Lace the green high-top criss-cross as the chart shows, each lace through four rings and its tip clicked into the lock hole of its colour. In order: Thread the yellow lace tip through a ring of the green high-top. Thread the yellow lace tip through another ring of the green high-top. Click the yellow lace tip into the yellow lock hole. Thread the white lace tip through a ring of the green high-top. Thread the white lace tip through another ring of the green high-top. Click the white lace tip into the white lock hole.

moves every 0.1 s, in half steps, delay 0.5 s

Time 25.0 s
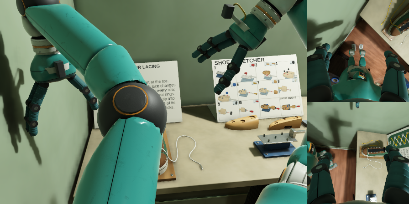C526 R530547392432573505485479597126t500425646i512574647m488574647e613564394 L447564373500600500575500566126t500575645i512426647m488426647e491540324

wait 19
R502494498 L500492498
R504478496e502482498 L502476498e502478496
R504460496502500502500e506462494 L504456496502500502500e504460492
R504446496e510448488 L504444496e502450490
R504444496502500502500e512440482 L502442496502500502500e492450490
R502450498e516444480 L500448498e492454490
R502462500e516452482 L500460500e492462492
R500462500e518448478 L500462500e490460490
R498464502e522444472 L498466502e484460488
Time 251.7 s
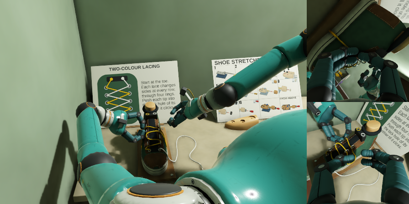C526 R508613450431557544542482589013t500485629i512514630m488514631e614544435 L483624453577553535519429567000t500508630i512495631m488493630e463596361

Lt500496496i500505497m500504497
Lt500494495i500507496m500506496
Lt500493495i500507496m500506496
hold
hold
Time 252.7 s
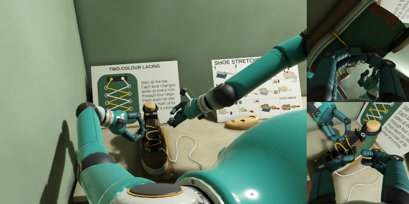C526 R508613450431557544542482589013t500485629i512514630m488514631e614544435 L483624453577553535519429567000t500505630i512499631m488497631e463596361

L482492494
L486496496
L492496498
hold
hold
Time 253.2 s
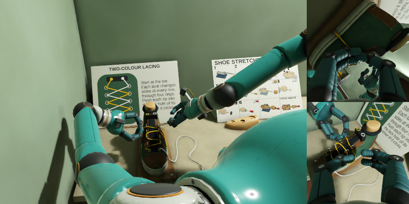C526 R508613450431557544542482589013t500485629i512514630m488514631e614544435 L480623452577553535519428567000t500505630i512499631m488497631e461595361

hold
hold
L500500500
hold
hold
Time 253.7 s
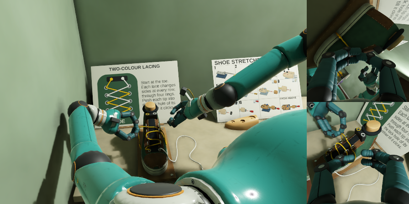C526 R508613450431557544542482589013t500485629i512514630m488514631e614544435 L477622451577553535519428567000t500505630i512499631m488497631e460595361

hold
hold
hold
hold
hold
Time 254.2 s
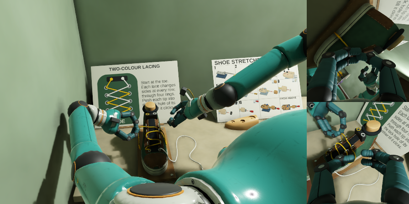C526 R508613450431557544542482589013t500485629i512514630m488514631e614544435 L477622451577553535519428567000t500505630i512499631m488497631e460595361

hold
hold
hold
hold
hold
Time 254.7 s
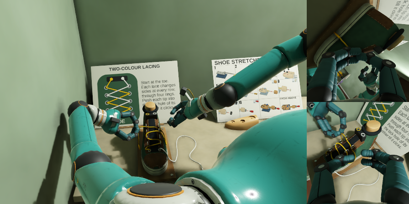C526 R508613450431557544542482589013t500485629i512514630m488514631e614544435 L477622451577553535519428567000t500505630i512499631m488497631e460595361

L494500496498500504500
L488498492494498512500
L478496486490498522500
L470496480486498530500
L466494477483496534500
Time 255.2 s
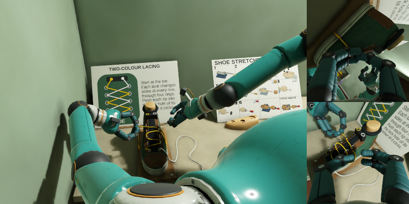C526 R508613450431557544542482589013t500485629i512514630m488514631e614544435 L477622451577553535519428567000t500505630i512499631m488497631e460595361

L466494477481496534500
L464496475481496536500e478476498
L462496475481496536500e480476498
L462500475483498532500
L466504477486498528500
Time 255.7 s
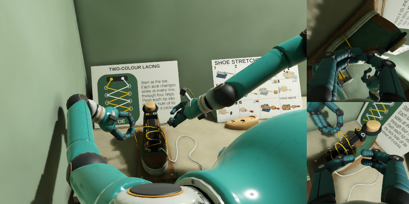C526 R508613450431557544542482589013t500485629i512514630m488514631e614544435 L471622447564570531530439574000t500505630i512499631m488497631e456594358

L466504477486498526500
L466504477486498528500
L466506477486498528500
L468508479486498526500
L468508479486496526500
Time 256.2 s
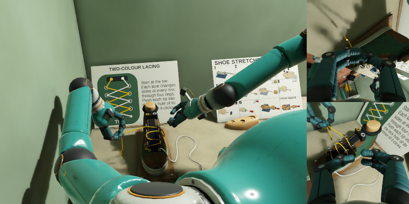C526 R508613450431557544542482589013t500485629i512514630m488514631e614544435 L461622440537591520542464583000t500505630i512499631m488497631e452589358

L470506480488496524500
L478504486492498518500
L486504492494500512500
L494502496
hold
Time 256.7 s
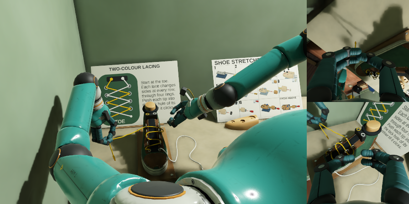C526 R508613450431557544542482589013t500485629i512514630m488514631e614544435 L451624434513599507546487588000t500505630i512499631m488497631e450587358

hold
hold
hold
hold
hold
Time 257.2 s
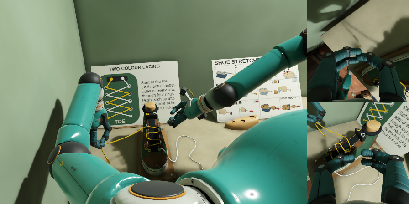C526 R508613450431557544542482589013t500485629i512514630m488514631e614544435 L446625431500600501546499589000t500505630i512499631m488497631e450586358

hold
hold
hold
hold
hold
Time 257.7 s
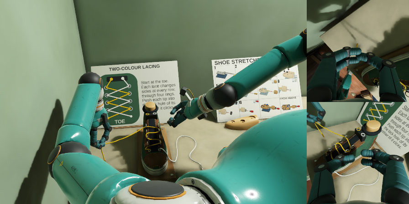C526 R508613450431557544542482589013t500485629i512514630m488514631e614544435 L446625431500600501546498589000t500505630i512499631m488497631e450586358

hold
L500506500
L502512500
L506520502
L508524504500500502500
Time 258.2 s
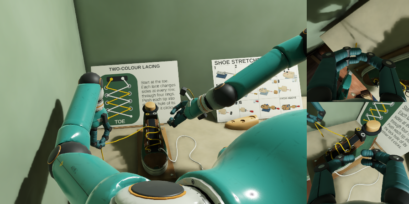C526 R508613450431557544542482589013t500485629i512514630m488514631e614544435 L446625431501600501546498589000t500505630i512499631m488497631e450586358

L512526504
L518526504
L520526504
L522524504
L522522506
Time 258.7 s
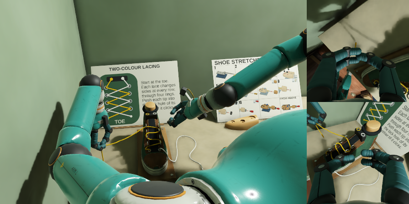C526 R508613450431557544542482589013t500485629i512514630m488514631e614544435 L447628431500600501546499589000t500505630i512499631m488497631e451588358

L524520506
L526520506
L526520506
L526518506
L528518508
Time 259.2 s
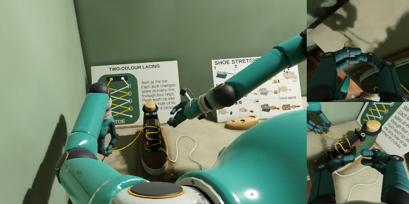C526 R508613450431557544542482589013t500485629i512514630m488514631e614544435 L452635433500600501546499589000t500505630i512499631m488497631e454592358

L526516508
L524514506
L518510504e504500504
L510506504
L504502502
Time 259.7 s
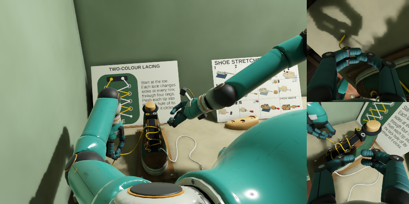C526 R508613450431557544542482589013t500485629i512514630m488514631e614544435 L459640434500600501546499589000t500505630i512499631m488497631e459595360

hold
hold
hold
hold
hold
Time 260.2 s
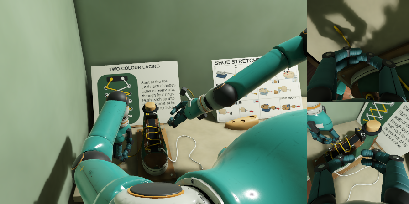C526 R508613450431557544542482589013t500485629i512514630m488514631e614544435 L464643436500600501546499589000t500505630i512499631m488497631e460595361

Lt500496496i500503497m500504497
L500498500t500505500i500492500m500494499
Lt500516500i500483500m500484499
Lt500518502i500479501m500481500
Lt500515501i500483500m500484500
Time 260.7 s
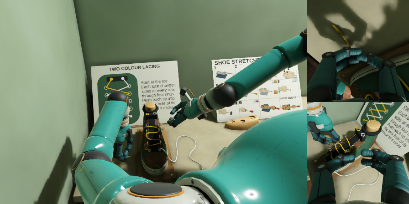C526 R508613450431557544542482589013t500485629i512514630m488514631e614544435 L464643436500600501546499589000t500505630i512499631m488497631e460595361

Lt500508501
hold
Lt500501500
Lt500500499
hold
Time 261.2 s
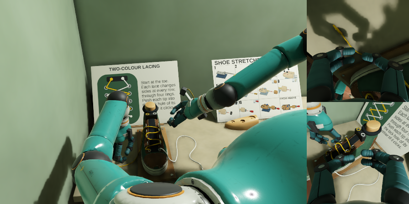C526 R508613450431557544542482589013t500485629i512514630m488514631e614544435 L464643436500600501546499589024t500522631i512480631m488481630e460595361

Lt500500499
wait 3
L498496500
L494490500
L488486496500518500500
L482488492500552498500
L482490488500578498500
L484494490500592500500
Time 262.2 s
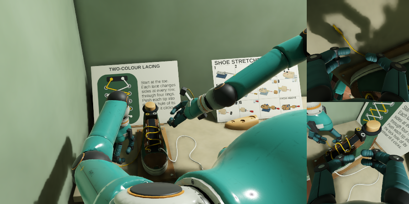C526 R508613450431557544542482589013t500485629i512514630m488514631e614544435 L464643436500600501546499589032t500525630i512476631m488477630e460595361

L488500492498598500500
L488500494498598498500
L490500494500598498500
L490500494500598498500e482482494
L492500496500598498500
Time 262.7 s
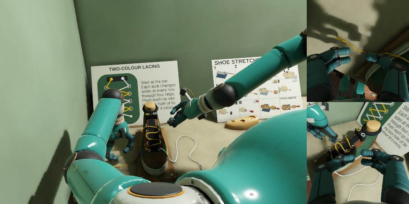C526 R508613450431557544542482589013t500485629i512514630m488514631e614544435 L460640434500600502585499553032t500525630i512476631m488477630e455593359

L494498498500598498500
L498500498498598500500
L498500500500598500500
L498500500500600498500
L500500500498600498500
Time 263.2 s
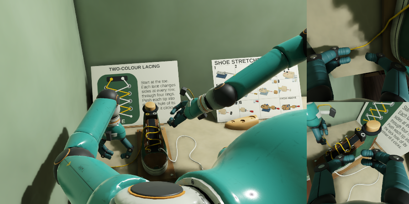C526 R508613450431557544542482589013t500485629i512514630m488514631e615544435 L457640432502600500593499463032t500525630i512476631m488477630e451589357

L500500500498598498500
L500500500500598498500
L500500500500598500500
L500500500500598500500
L502502500500598498500e494486500
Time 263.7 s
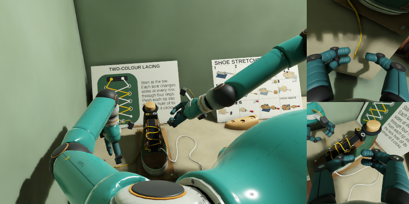C526 R508613450431557544542482589013t500485629i512514630m488514631e614544435 L457640432501600499524498403032t500525630i512476631m488477630e451586358

L502504500500598498500
L500504500500598498500
L502506500500598498500
L502506502502598498500
L502506502502600498500
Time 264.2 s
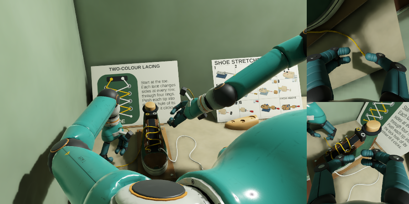C526 R508613450431557544542482589013t500485629i512514630m488514631e614544435 L457640432500600499435499424032t500525630i512476631m488477630e450584358

L502508500500598500500
L502506500500592500500
L502506500500576498500
L500504500500554498500
L500502500500530500500
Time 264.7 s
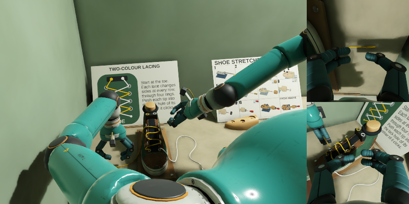C526 R508613450431557544542482589013t500485629i512514630m488514631e614544435 L458642432500600501400500508032t500525630i512476631m488477630e448583357

L500500500500512500500
hold
hold
hold
hold
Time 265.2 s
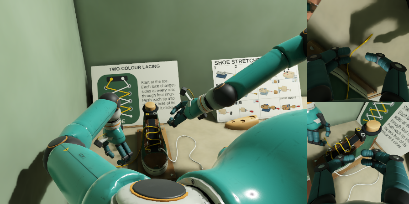C526 R508613450431557544542482589013t500485629i512514630m488514631e614544435 L458643432500600501423499564032t500525630i512476631m488477630e448582357

L494504500500506500500
L486508498500512500500
L474516496500520500500
L468524493502524500500
L478528496502516500500
L492528500
L502522502
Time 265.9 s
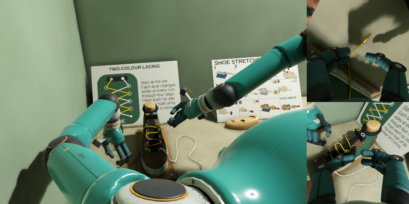C526 R508613450431557544542482589013t500485629i512514630m488514631e614544435 L457644432500600501427500568032t500525630i512476631m488477630e448583357

L502514500
L500506500
hold
hold
hold
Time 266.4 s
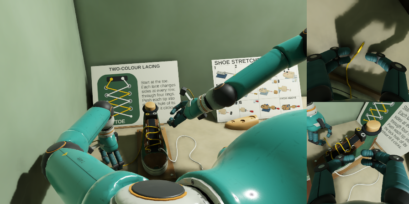C526 R508613450431557544542482589013t500485629i512514630m488514631e614544435 L452651432500600502436499577032t500525630i512476631m488477630e448585356

Li500500501m500499501
hold
hold
L500504500
L500506500
Li500499501
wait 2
L502506500t500495500i500504501m500504501
L504506500
Li500505500m500505500
Lt500497500i500505500m500505500
Lm500504500
Lt500498501i500504501m500504501
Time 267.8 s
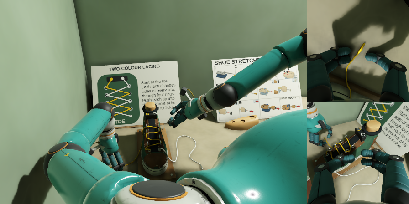C526 R508613450431557544542482589013t500485629i512514630m488514631e614544435 L452651432500600502436499576030t500524629i512477630m488477630e448586356

Lt500497501i500504501m500504501
Li500504501m500504501
Lt500496500i500504500m500505500
Lt500496500i500505500m500505500
Lt500496500m500505500
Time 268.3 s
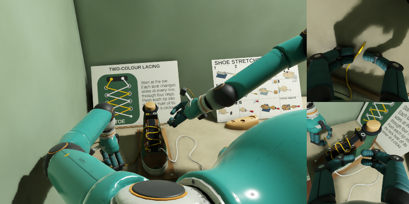C526 R508613450431557544542482589013t500485629i512514630m488514631e614544435 L453651432500600502436499576018t500519629i512484630m488484630e448586356

Lt500496501i500504501m500504501
Li500504501m500504501
Lt500496501i500504501m500504501
Lt500496500i500505500m500505500
Lt500496500i500505500m500505500
